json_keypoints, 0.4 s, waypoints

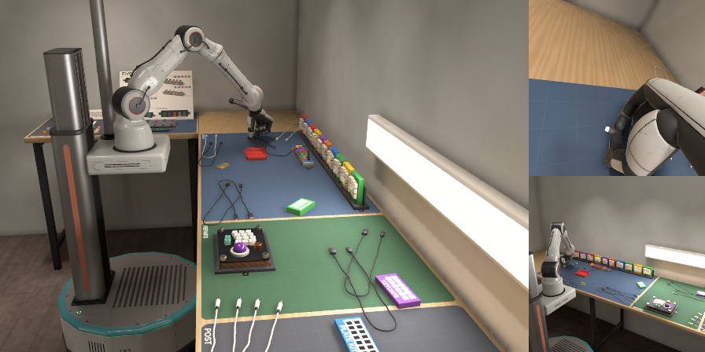R 584 445 -4, -13 9 -99, 53 85 1, 0, tips 25 51 153, 26 80 155, 9 62 94, -14 59 84, -31 58 76. Base. Camera 351 -1863 659, 12 93 -35, 99 -12 1
{"arm": {"points": [599.6, 434.6, 114.5, 579.0, 436.5, -4.1, 589.6, 453.4, -4.0], "thumb": [24.9, 51.5, 153.2], "index": [25.9, 80.3, 155.4], "middle": [8.9, 62.2, 94.1], "ring": [-14.4, 59.4, 84.3], "little": [-30.9, 57.8, 76.3]}, "base": [0.0, 0.0, 0.000]}

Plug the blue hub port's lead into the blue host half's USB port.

{"arm": {"points": [599.5, 434.8, 122.4, 578.9, 436.6, 3.8, 589.7, 453.7, 3.9], "thumb": [24.9, 53.0, 152.9], "index": [26.9, 77.3, 154.4], "middle": [8.9, 62.3, 98.0], "ring": [-14.4, 58.0, 87.7], "little": [-30.0, 56.3, 78.6]}, "base": [0.0, 0.2, 0.000]}
